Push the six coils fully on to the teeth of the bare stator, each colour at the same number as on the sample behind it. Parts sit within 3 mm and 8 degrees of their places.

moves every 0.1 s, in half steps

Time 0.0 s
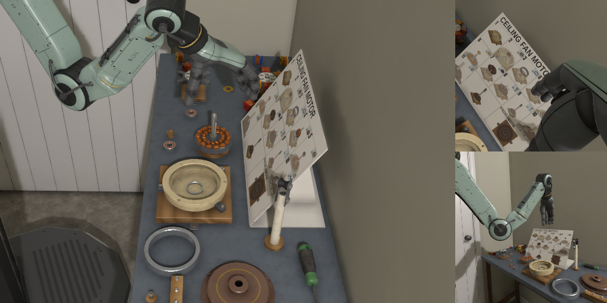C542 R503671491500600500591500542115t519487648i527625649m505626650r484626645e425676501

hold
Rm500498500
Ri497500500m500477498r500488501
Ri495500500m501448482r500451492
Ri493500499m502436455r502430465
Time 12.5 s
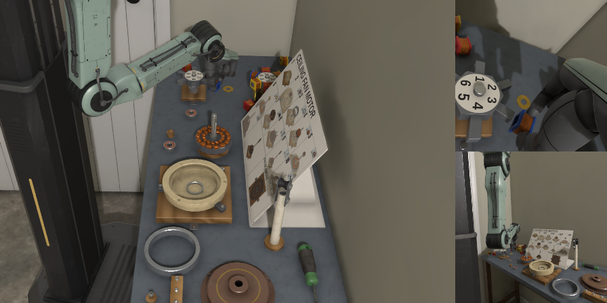C542 R503737597498600502548499588011t519536648i521577650m508554576r486552567e427690514

hold
hold
R500500500501500501500
R496500501
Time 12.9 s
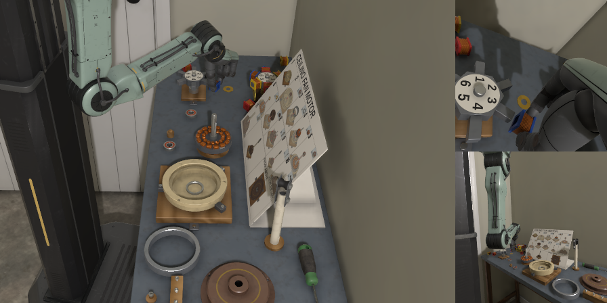C542 R503737597498600502548500588011t519536648i521577650m508554576r486552567e427690515

R494500503503498500500
R493500504
R491500505t503516495
R490500504
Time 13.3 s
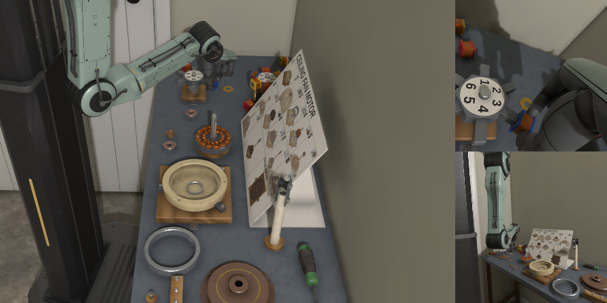C542 R501737598498600503547499588011t520536648i521577650m508554576r486552567e427690514

R490500504
R491500505
R491500505
R491500505
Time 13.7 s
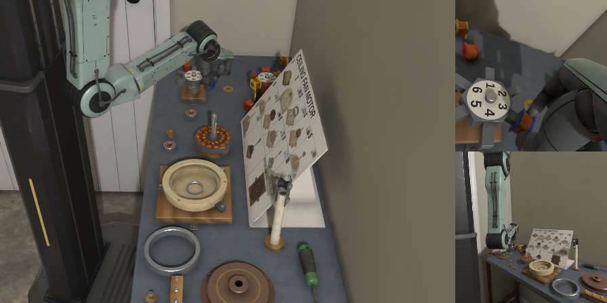C542 R499737599498600503547498588011t520536648i521577650m508554576r486552567e426690513

R491498505
R490498504
R489500505
R490500507
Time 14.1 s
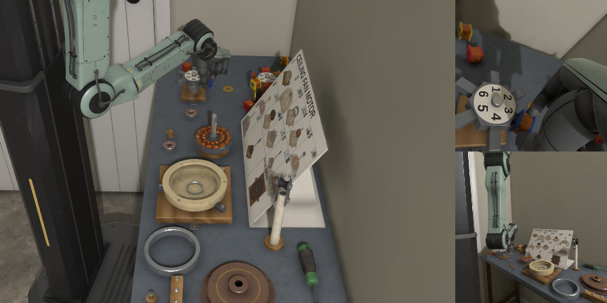C542 R497737600498600503547499588011t520536648i521577650m508554576r486552567e426690512

R491500505
R491500505
R491500505
R494498503
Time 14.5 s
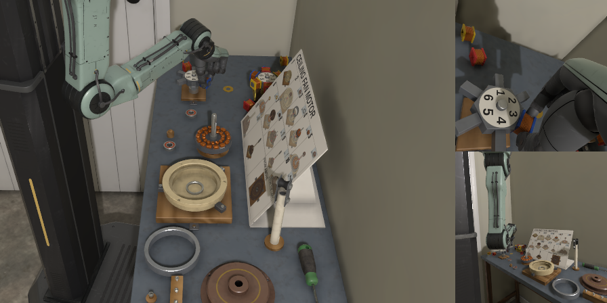C542 R496737601498600503547499588011t519536648i521577650m508554576r486552567e426690511

R496498501501500501500
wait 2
Rt502510498i501490498
Rt500502500i500498500
R499496501t500499500i500501500
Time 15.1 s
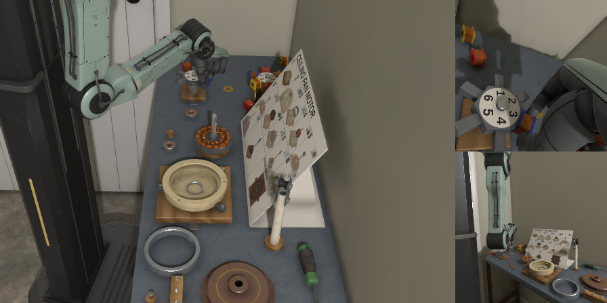C542 R496737601498600503547498588012t518535648i520578650m508554576r486552567e426690511

hold
R500498500t501499499i500500499
Rt501499500i500501500
Rt501498500i500502500
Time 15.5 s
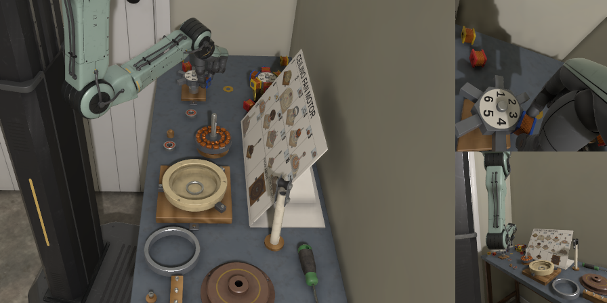C542 R495737601497600503547498588014t519533648i520579650m508554576r486552567e426690511

hold
R500494500t500498500i500502500m500499503r500499503
R501472501m500498508r500499506
R508448506t500498501i499502500m500498509r500499506
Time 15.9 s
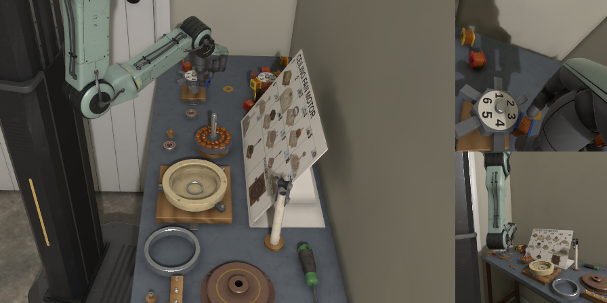C542 R496734602497600503547498588017t519531648i520582650m508552579r486551570e426690511

R533444521t500495501i499505500m500499508r501499507
R561454536m500501505r501499506
R576470546497498500500m500501504r500498505
R580482551r500499503
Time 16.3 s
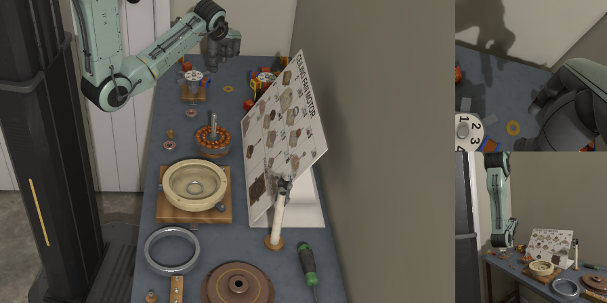C542 R507724608498600503546499589024t519527649i519587650m508552587r487549578e437691522

R580488551499498499500t501499500m500500502
R579492549497498497500
R580500551
R579508552500498497500
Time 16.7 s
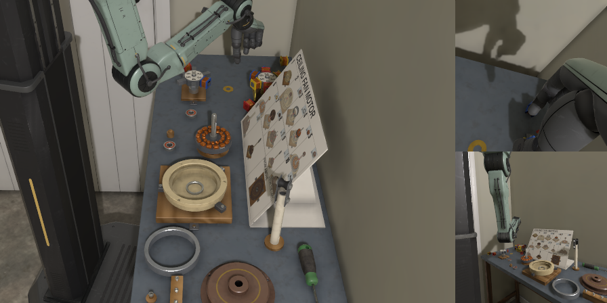C542 R525723620498600501545500589024t520526649i519587650m508552589r487549579e454689536

R579514552500498497500
R576522552500498497500
R571534549500498497500
R561546544
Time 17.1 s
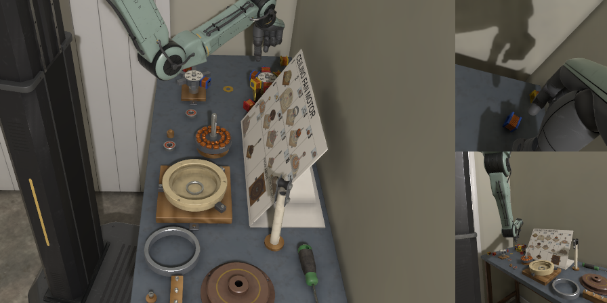C542 R542728631499600500543501590024t520526649i519587650m508552589r487549579e468683548

R541556532500500497500
R522558521
R507538510
hold
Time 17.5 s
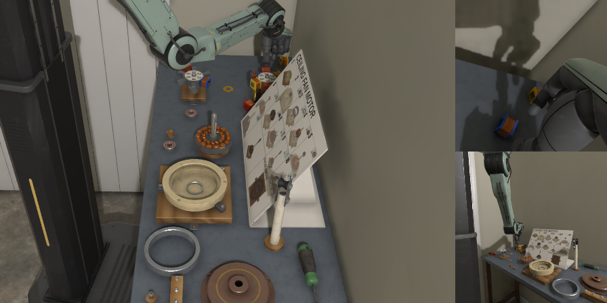C542 R548738636499600499543501590024t520526649i519587650m508552589r487549579e474679553

hold
hold
R488520508501500499500
R480538516
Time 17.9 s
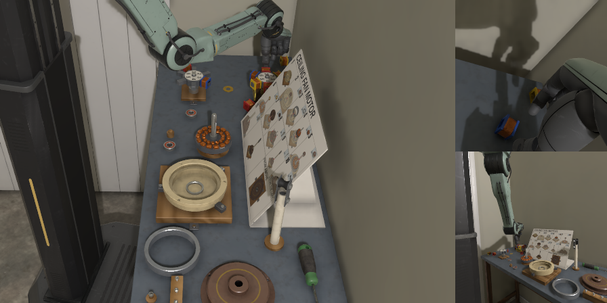C542 R547740637500600500543500590024t520526649i519587650m508552589r487549579e473680552

R480542516
R485536511t500503500i500498500
R493530504t500506500i501494500
R496524501t500509500i501491500
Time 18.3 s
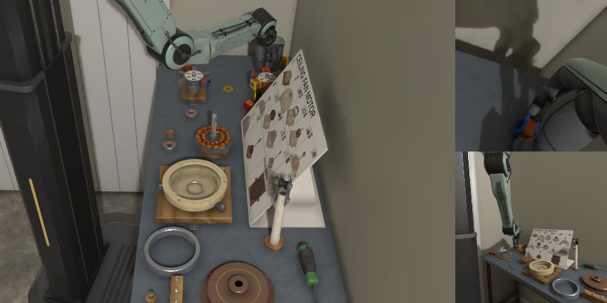C542 R544748639500600500543500590021t520528649i520585650m508552589r487549579e472680553

R499514501t500505500
Rt500505500i501495500
Rt500500499i500499500
Rt500507498i501493498m500500499r500500499
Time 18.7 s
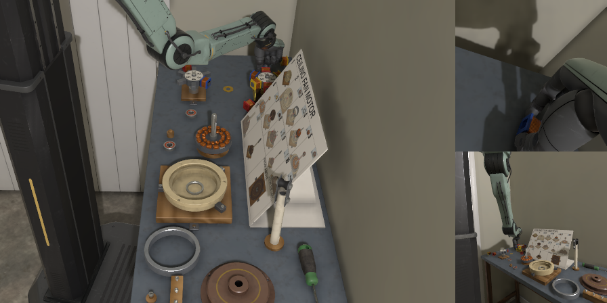C542 R544750640500600500543500590013t520534649i521579650m508552589r487549579e472680553

Rt501513496i502487496m500500496r500500496
Rt501517495i502483495
Rm500500496r500500496
Rm500500496r500500497
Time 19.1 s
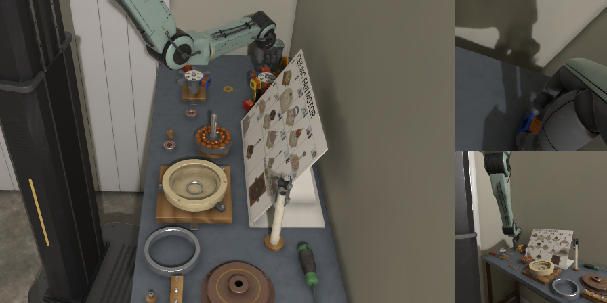C542 R544750640500600500543500590010t520536648i521577650m508552585r487549575e472680553

R496494498t502516496m500500496r500500497
R479476495m500500496r500501497
R458458490501502499500
R433452484m500500496r500501497
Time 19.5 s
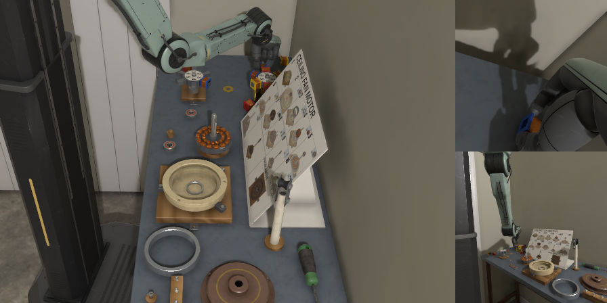C542 R539745639501600501544499590010t520536648i521577650m509552580r487550572e467683550

R414454479
R406460479497502500500m500501497r500501497
R403466478
R402468477499504501500
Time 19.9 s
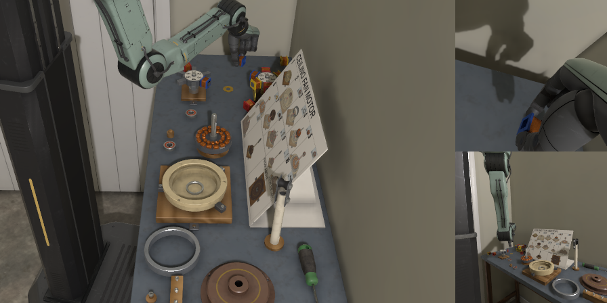C542 R519736634502600500545499589010t520536648i521577650m509553577r487551568e453688540

R403470476m500501499r500501499
R402472474500502500500
R400476476500502500500
R399482474499504501500
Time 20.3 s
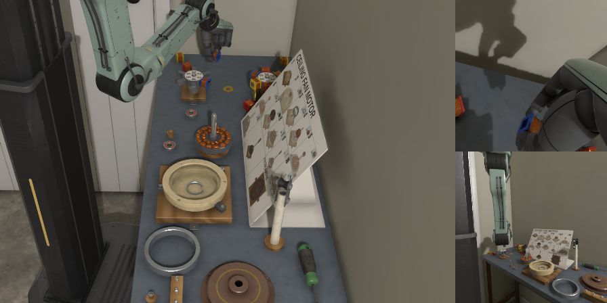C542 R500730629503600501547498588011t520536648i521577650m509554576r487552567e441691528

R399486474
R399494471499502501500
R403504470
R415522470500502500500
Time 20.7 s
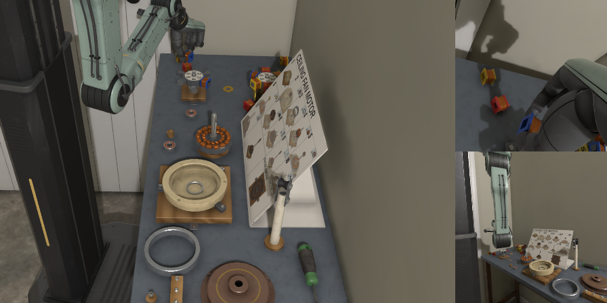C542 R478728623503600500549499587011t520536648i521577650m509554576r487552567e435691515

R430540472
R461548479
R489546488
R500528494
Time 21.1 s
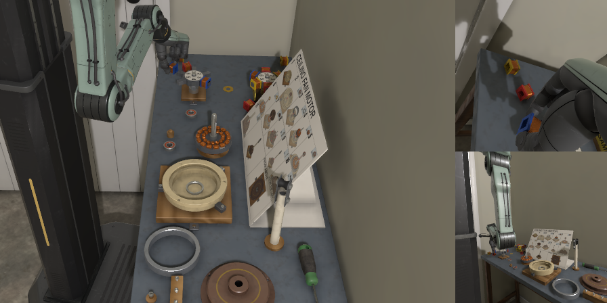C542 R466737618503600500550498587011t520536648i521577650m509554576r487552567e434690506

hold
hold
hold
hold
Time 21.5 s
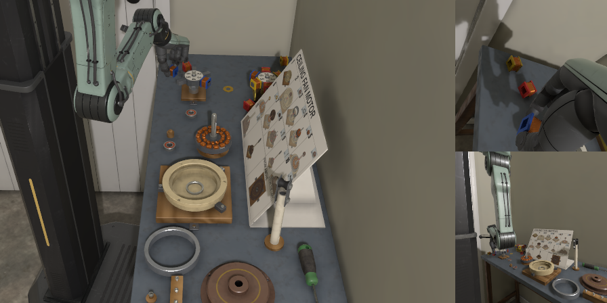C542 R466739617503600500550499587011t520536648i521577650m509554576r487552567e433689506

R504498499499498501500
R507498496
R510498493
R510500493
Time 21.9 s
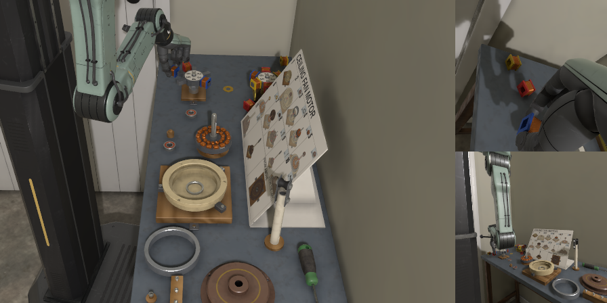C542 R468738617502600499549500587011t520536648i521577650m509554576r487552567e433689506

R510500496
R510500496
R510498496
R510498493
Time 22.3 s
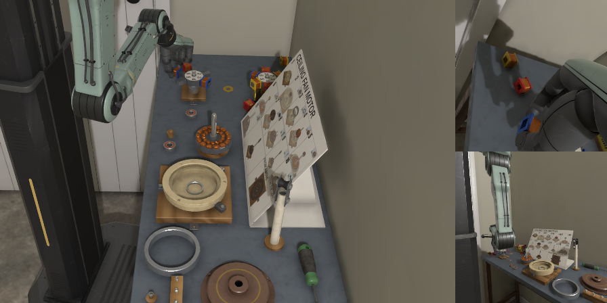C542 R470738616502600499549500587011t520535648i521577650m509554576r487552567e432689506

R509500495
R510500496
R511500495
R509500495
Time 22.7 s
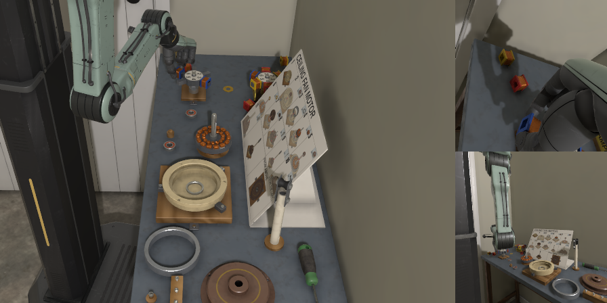C542 R472738614502600499549500587011t520535648i521577650m509554576r487552567e431689505

R509500495
R510500496
R510500496
R507498496
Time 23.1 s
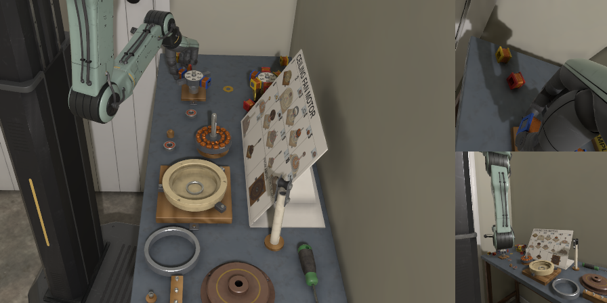C542 R474738613502600499549500587011t520535648i521577650m509554576r487552567e431689505

hold
R501500499
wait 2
Rt501508498i501492498
R500498500t500499500i500499500
Ri500501500
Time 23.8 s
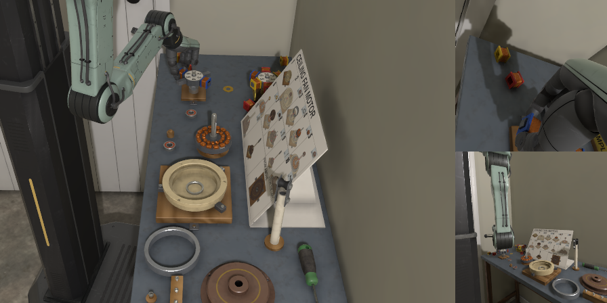C542 R474738613502600499549500587012t520534648i521577650m509554576r487552567e431689505

R500498500
Rt500500499i500501500
R500498500t500499500i500501500
Rt500497500i499503500
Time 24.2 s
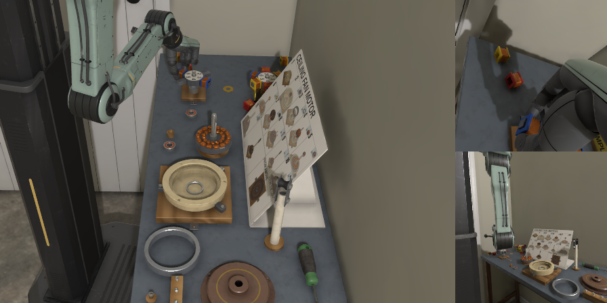C542 R474738613502600499549500587015t520533648i520579650m509554576r487552567e431689505

hold
R500496500i500502500m500499504r500499503
R501472501i500501500m500499507r500499506
R501450507500498500500m499500507r500499506
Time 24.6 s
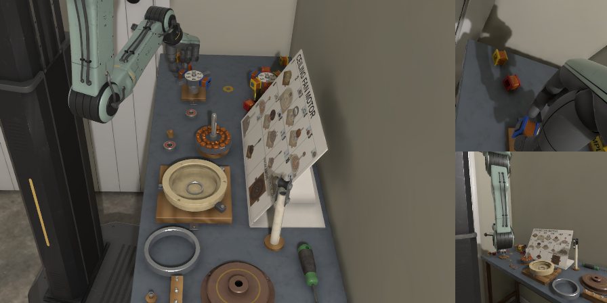C542 R475734613502600499549499587018t520530648i520582650m509553581r487550572e431689506

R502450537500486500500m499500504r500499507
R502466569499470501500t500498500i500502500m500500503r500499506
R504486586499458501500t500495500i500504500m500500503r500498505
R504500592500452503500i499504500r500499503
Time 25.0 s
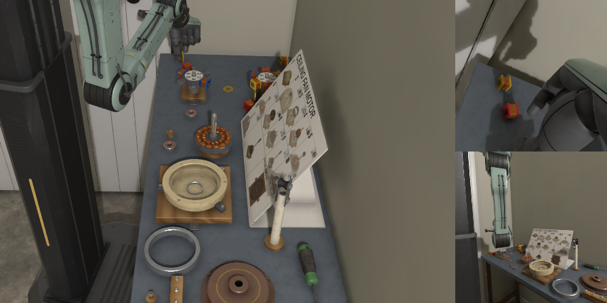C542 R475728626502600499531500595021t520528648i520584650m508553585r487549578e436691519

R503510588500448503500m500500503
R503516582501448501500m500500503
R502524584501450501500
R500530585500454503500m500500502
